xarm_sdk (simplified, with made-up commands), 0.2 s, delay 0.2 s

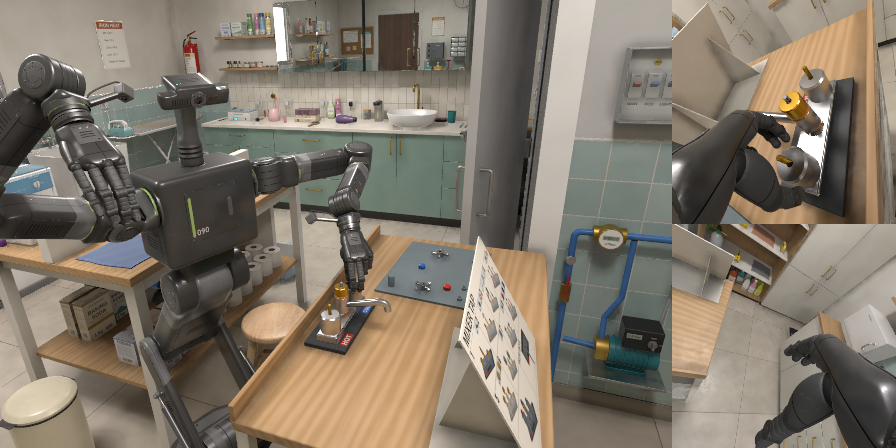R 368 -342 465, 0 0 -100, 100 0 0, 96, tips 15 -12 123, 21 106 124, 4 106 125, -13 107 122, -28 104 102. L 371 215 88, 4 -3 -100, -86 51 -5, 60, tips 15 -9 125, 24 -83 126, 6 -84 125, -10 -41 58, -22 -40 53. Base. Camera 1116 -592 703, -65 66 -37, 72 69 -4
right.set_servo_cartesian([367.8, -341.8, 464.7, -179.9, 0.0, 90.0])
right.set_gripper_position(850)
right.move_thumb(15.0, -12.0, 123.1)
right.move_index(21.1, 105.7, 124.2)
right.move_middle(4.0, 106.3, 125.3)
right.move_ring(-12.5, 106.7, 121.6)
right.move_little(-28.1, 104.4, 102.2)
left.set_servo_cartesian([370.6, 215.1, 88.2, -177.0, -0.3, -121.1])
left.set_gripper_position(527)
left.move_thumb(14.7, -9.2, 124.6)
left.move_index(24.4, -83.5, 125.6)
left.move_middle(6.2, -84.0, 125.4)
left.move_ring(-10.2, -41.1, 58.5)
left.move_little(-21.5, -39.8, 52.8)
base.move(0.0, 0.0, 0.0)

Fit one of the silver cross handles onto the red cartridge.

right.set_servo_cartesian([367.9, -342.6, 464.5, -179.9, 0.0, 90.0])
left.set_servo_cartesian([371.6, 253.4, 126.5, -177.0, -0.3, -120.1])
left.set_gripper_position(550)
left.move_thumb(14.8, -8.6, 124.6)
left.move_index(23.4, -85.0, 125.6)
left.move_middle(6.1, -85.7, 125.4)
left.move_ring(-10.5, -40.6, 63.6)
left.move_little(-20.9, -39.2, 56.4)
